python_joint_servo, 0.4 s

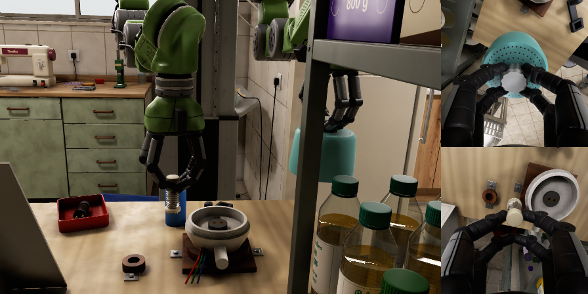R joints -12 35 33 37 132 131 41, 642 -80 158, 0 -1 -100, -23 97 -1, 15, tips 18 -15 146, 18 16 146, -18 4 141, -18 -6 141. L joints 0 14 69 36 105 165 131, 581 198 251, 0 0 -100, -90 -44 0, 18, tips 19 16 146, 18 -18 146, -18 -15 146, -18 13 145. Torso joints 833. Base. Camera 1284 -79 409, -95 11 -28, 11 99 2
right.servo_j([-0.209, 0.607, 0.576, 0.639, 2.299, 2.292, 0.713])
right.gripper.move(0.015)
right.move_thumb(0.018, -0.015, 0.146)
right.move_index(0.018, 0.016, 0.146)
right.move_middle(-0.018, 0.004, 0.141)
right.move_ring(-0.018, -0.006, 0.141)
left.servo_j([0.003, 0.237, 1.211, 0.623, 1.838, 2.873, 2.288])
left.gripper.move(0.018)
left.move_thumb(0.019, 0.016, 0.146)
left.move_index(0.018, -0.018, 0.146)
left.move_middle(-0.018, -0.015, 0.146)
left.move_ring(-0.018, 0.013, 0.145)
torso.move(0.833)
base.move(0.000, 0.000, 0.000)

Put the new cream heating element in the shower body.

right.servo_j([-0.339, 0.637, 0.499, 0.662, 2.329, 2.252, 0.869])
right.gripper.move(0.000)
right.move_thumb(0.018, 0.011, 0.132)
right.move_index(0.018, -0.021, 0.124)
right.move_middle(-0.018, -0.020, 0.126)
right.move_ring(-0.018, 0.018, 0.126)
left.servo_j([0.002, 0.238, 1.212, 0.621, 1.838, 2.874, 2.287])
left.gripper.move(0.003)
left.move_thumb(0.016, -0.012, 0.130)
left.move_index(0.024, 0.021, 0.123)
left.move_middle(-0.012, 0.020, 0.126)
left.move_ring(-0.012, -0.018, 0.127)
